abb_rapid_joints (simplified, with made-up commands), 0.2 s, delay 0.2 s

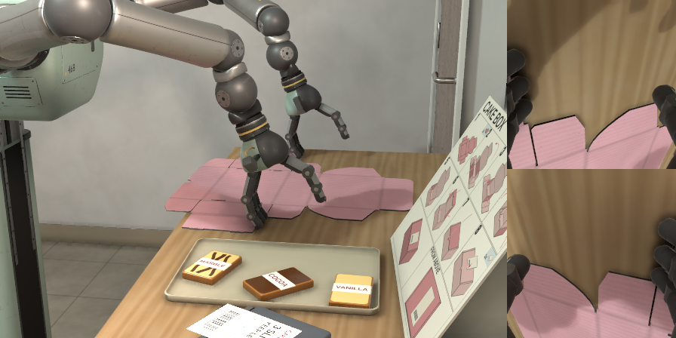R joints 110 43 -121 103 -59 -11 -30, 633 -254 42, 41 -3 -91, -91 3 -41, 106, tips 0 -63 145, 23 61 146, 0 61 147, -23 61 147. L joints 106 37 -115 98 -60 -10 -34, 654 201 42, 41 -2 -91, 91 -6 41, 105, tips 0 63 145, 23 -61 147, 0 -60 147, -23 -60 146. Torso joints 682. Base. Camera 793 -1486 508, -17 94 -30, 98 17 -2
T_ROB_R: MoveAbsJ [110.4,42.6,-120.9,102.9,-59.1,-10.7,-29.7], v10, fine, tool0;
T_ROB_R: g_MoveTo 105.8;
T_ROB_R: Set_thumb [0.0,-62.8,144.8];
T_ROB_R: Set_index [23.0,60.8,146.4];
T_ROB_R: Set_middle [0.0,60.6,146.7];
T_ROB_R: Set_ring [-23.0,60.6,146.6];
T_ROB_L: MoveAbsJ [106.1,36.9,-115.5,97.5,-59.6,-9.9,-34.2], v10, fine, tool0;
T_ROB_L: g_MoveTo 105.1;
T_ROB_L: Set_thumb [0.0,62.5,145.3];
T_ROB_L: Set_index [23.0,-60.6,146.7];
T_ROB_L: Set_middle [0.0,-60.3,146.7];
T_ROB_L: Set_ring [-23.0,-60.3,146.5];
Set_torso [682.5];
Set_base [0.0,0.0,0.0];

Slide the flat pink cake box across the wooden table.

T_ROB_R: MoveAbsJ [111.1,44.0,-120.5,110.9,-60.3,-14.0,-26.4], v200, fine, tool0;
T_ROB_R: g_MoveTo 106.1;
T_ROB_R: Set_thumb [0.0,-63.1,144.7];
T_ROB_R: Set_index [23.0,61.5,146.8];
T_ROB_R: Set_middle [0.0,61.5,146.8];
T_ROB_R: Set_ring [-23.0,62.9,145.9];
T_ROB_L: MoveAbsJ [108.5,42.8,-117.4,108.8,-61.4,-13.8,-28.2], v300, fine, tool0;
T_ROB_L: g_MoveTo 107.6;
T_ROB_L: Set_thumb [0.0,62.2,144.5];
T_ROB_L: Set_index [23.0,-60.8,146.1];
T_ROB_L: Set_middle [0.0,-62.8,146.1];
T_ROB_L: Set_ring [-23.0,-65.3,146.5];
